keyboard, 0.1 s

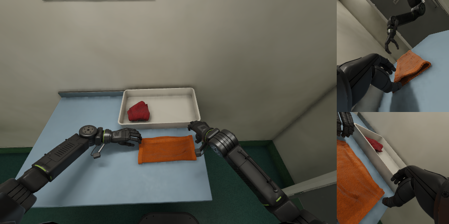R 114 586 332, -8 98 19, -38 -21 90, 49, tips 13 9 104, 18 70 105, 3 70 105, -10 71 102, -23 72 92. L -151 632 315, 57 82 7, -81 57 -11, 32, tips 13 -17 104, 17 -61 105, 3 -61 105, -10 -62 102, -23 -64 92. Base. Head 0 52. Camera 673, 0 78 62, 100 0 0

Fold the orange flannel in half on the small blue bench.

R> x1 L> d1 f1
